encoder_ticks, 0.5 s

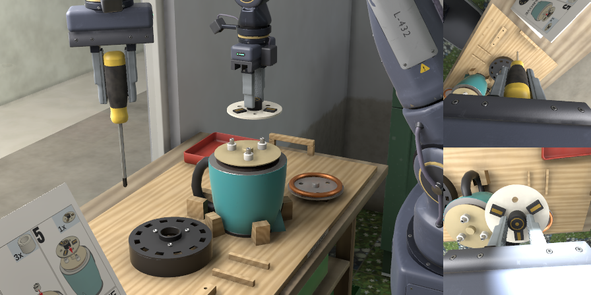R joints -37 44 -37 80 5 65 6, 531 -127 233, -1 0 -100, -1 -100 0, 31. L joints -23 31 -46 61 3 90 107, 518 336 379, -1 0 -100, 82 57 -1, 29. Torso joints 579. Base. Camera -36 1041 652, 45 -81 -38, -88 -48 -2
1632,2544,1630,2961,2107,2793,2117,31,1791,2402,1519,2745,2077,3074,3263,29,579,0,0,2048

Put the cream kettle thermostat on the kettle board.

1779,2607,1656,2951,2120,2697,2012,24,1791,2401,1519,2744,2077,3074,3263,0,579,0,0,2048
